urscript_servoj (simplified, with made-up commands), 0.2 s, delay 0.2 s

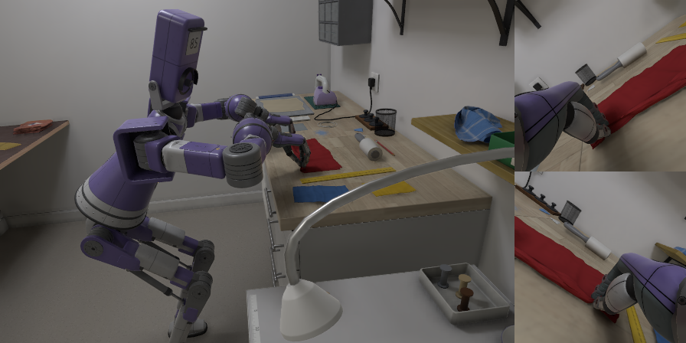R joints 126 40 -88 129 35 -89 87, 550 -60 893, 34 1 -94, 94 4 34, 0, tips 13 40 125, 22 50 125, 4 50 126, -12 47 122. L joints 109 57 -68 135 33 -87 73, 542 161 893, 34 1 -94, -94 -2 -34, 0, tips 19 -39 125, 21 -52 126, 5 -41 122, -13 -47 122. Torso joints 262. Base. Camera 367 -1184 1368, 2 91 -40, 100 -6 -8
right: servoj([2.2052, 0.6920, -1.5277, 2.2506, 0.6064, -1.5466, 1.5157])
right: rq_move(255)
right: set_thumb([0.013, 0.040, 0.125])
right: set_index([0.022, 0.050, 0.125])
right: set_middle([0.004, 0.050, 0.126])
right: set_ring([-0.012, 0.047, 0.122])
left: servoj([1.9002, 0.9917, -1.1825, 2.3594, 0.5837, -1.5125, 1.2796])
left: rq_move(255)
left: set_thumb([0.019, -0.039, 0.125])
left: set_index([0.021, -0.052, 0.126])
left: set_middle([0.005, -0.041, 0.122])
left: set_ring([-0.013, -0.047, 0.122])
set_torso([0.262])
set_base([0.000, 0.000, 0.0000])

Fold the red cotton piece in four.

right: servoj([2.2157, 0.6965, -1.5149, 2.2704, 0.6252, -1.5650, 1.5162])
right: rq_move(184)
right: set_thumb([0.015, 0.019, 0.125])
right: set_index([0.021, 0.074, 0.127])
right: set_middle([0.004, 0.075, 0.126])
right: set_ring([-0.013, 0.075, 0.122])
left: servoj([1.9162, 0.9943, -1.1664, 2.3740, 0.6238, -1.5375, 1.2757])
left: rq_move(185)
left: set_thumb([0.015, -0.019, 0.125])
left: set_index([0.021, -0.075, 0.125])
left: set_middle([0.003, -0.072, 0.126])
left: set_ring([-0.013, -0.074, 0.122])
set_base([0.000, 0.000, 0.0003])
